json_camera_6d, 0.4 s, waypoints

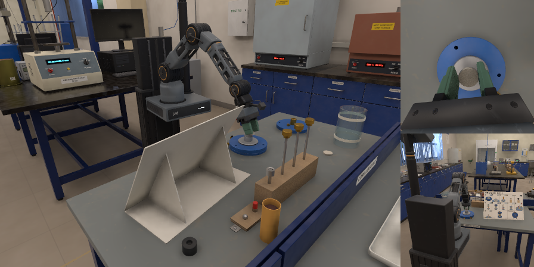R 227 -15 1094, 29 95 9, -73 28 -62, 35. Base. Camera 1334, -3 -92 -39
{"arm": {"position": [0.227, -0.015, 1.094], "rotation": [0.621, -0.114, -0.775, -0.727, 0.284, -0.625], "gripper": 0.035}, "base": [0.000, 0.000, 0.000]}

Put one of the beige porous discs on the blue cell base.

{"arm": {"position": [0.222, -0.016, 1.098], "rotation": [0.621, -0.113, -0.775, -0.728, 0.284, -0.625], "gripper": 0.032}, "base": [0.000, 0.000, 0.000]}
